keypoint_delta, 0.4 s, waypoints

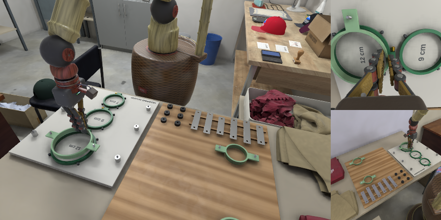R -275 495 489, 0 100 0, 30 0 95, 9. Base. Camera 559, 3 64 77, 100 -4 0

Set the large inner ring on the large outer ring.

R500507499503500508498500492 B500500500
